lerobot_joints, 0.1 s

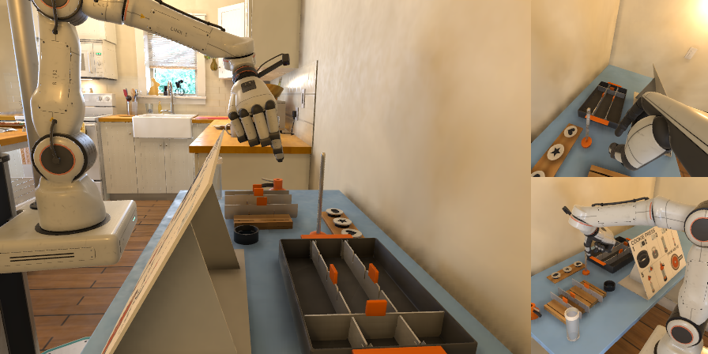R joints -2 -2 110 -68 82 103, 565 -142 203, 32 -8 -94, -22 -98 1, 5, tips 21 47 176, 22 86 178, 9 62 105, -14 57 93, -31 56 85. Torso joints 432. Camera 373 -891 332, 21 95 -24, 98 -21 2
{"j1.pos": -1.6, "j2.pos": -1.5, "j3.pos": 110.5, "j4.pos": -68.0, "j5.pos": 82.4, "j6.pos": 102.6, "grip.pos": 4, "thumb_x.pos": 21.3, "thumb_y.pos": 47.1, "thumb_z.pos": 176.1, "index_x.pos": 22.2, "index_y.pos": 85.7, "index_z.pos": 178.1, "middle_x.pos": 9.2, "middle_y.pos": 61.8, "middle_z.pos": 104.8, "ring_x.pos": -14.1, "ring_y.pos": 57.4, "ring_z.pos": 93.5, "little_x.pos": -30.5, "little_y.pos": 55.8, "little_z.pos": 84.5, "t1.pos": 432.3}

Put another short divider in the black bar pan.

{"j1.pos": -6.4, "j2.pos": -1.3, "j3.pos": 115.5, "j4.pos": -67.7, "j5.pos": 81.3, "j6.pos": 109.8, "grip.pos": 4, "thumb_x.pos": 21.4, "thumb_y.pos": 46.5, "thumb_z.pos": 176.1, "index_x.pos": 22.0, "index_y.pos": 85.2, "index_z.pos": 178.2, "middle_x.pos": 9.2, "middle_y.pos": 61.9, "middle_z.pos": 104.0, "ring_x.pos": -14.1, "ring_y.pos": 57.4, "ring_z.pos": 93.5, "little_x.pos": -30.4, "little_y.pos": 56.0, "little_z.pos": 84.3, "t1.pos": 432.3}
